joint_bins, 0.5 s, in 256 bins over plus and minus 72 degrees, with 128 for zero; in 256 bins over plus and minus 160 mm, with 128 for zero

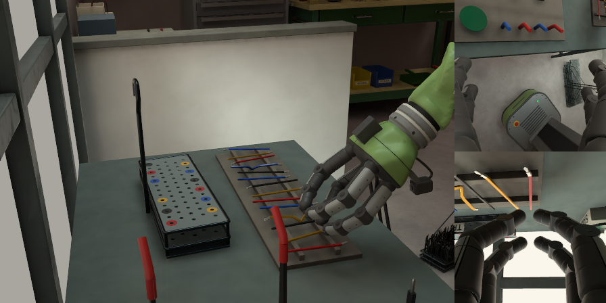R joints 6 -15 44 90 6 -91 -38, 585 -336 69, 61 -41 -68, 56 83 0, 8, tips 18 -12 147, 18 12 147, -18 12 146, -18 -12 146. L joints -2 37 2 91 154 154 -166, 601 38 140, 11 -58 -81, -59 -69 41, 126, tips 18 74 147, 18 -74 147, -18 -74 147, -18 74 147. Torso joints 672. Base. Camera 1078 -1 394, -65 -67 -37, -71 70 -3

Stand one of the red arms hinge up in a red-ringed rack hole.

127 128 123 125 123 137 128 15 128 128 128 128 128 128 128 128 128 128 128 128 128 128 128 128 128 128 128 255 128 128 128 128 128 128 128 128 128 128 128 128 128 128 128 128
